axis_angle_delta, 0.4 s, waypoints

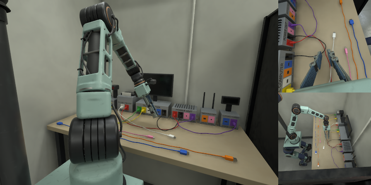R 509 -15 98, 6 -47 -88, -99 -13 0, 25. Base. Camera -218 -215 363, 91 37 -19, 38 -92 2

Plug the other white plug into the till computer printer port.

position: -5.1 -9.6 -3.0; rotation: -0.10 0.02 -1.00 19.4
base: 0.0 0.0 0.0
